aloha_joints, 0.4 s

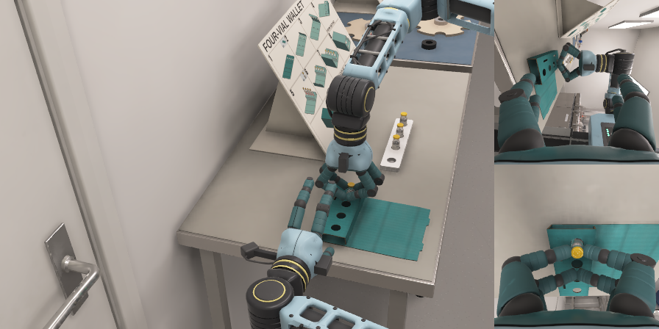R joints 99 49 -114 114 89 -68 -99, 426 -165 24, 1 6 -100, -96 29 0, 9, tips 19 -12 109, 19 14 109, -19 7 108, -19 -6 108. L joints 51 29 -61 68 143 -74 85, 481 0 110, -29 -95 -8, -2 -8 100, 112, tips 19 66 131, 19 -66 131, -19 -67 131, -19 66 131. Torso joints 676. Base. Camera 470 761 765, 13 -81 -57, -99 -10 -8
[0.892, 0.513, -1.066, 1.190, 2.498, -1.300, 1.484, 1.00, 0.019, 0.066, 0.131, 0.019, -0.066, 0.131, -0.019, -0.067, 0.131, -0.019, 0.066, 0.131, 1.725, 0.852, -1.996, 1.990, 1.551, -1.187, -1.735, 0.08, 0.019, -0.012, 0.109, 0.019, 0.014, 0.109, -0.019, 0.007, 0.108, -0.019, -0.006, 0.108, 0.676, 0.000, 0.000, 0.000]

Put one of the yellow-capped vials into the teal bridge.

[0.891, 0.513, -1.066, 1.191, 2.498, -1.299, 1.484, 1.00, 0.019, 0.066, 0.131, 0.019, -0.066, 0.131, -0.019, -0.066, 0.131, -0.019, 0.066, 0.131, 1.719, 0.794, -2.004, 1.958, 1.545, -1.228, -1.706, 0.07, 0.019, -0.012, 0.109, 0.019, 0.014, 0.109, -0.019, 0.007, 0.108, -0.019, -0.006, 0.108, 0.676, 0.000, 0.000, 0.000]
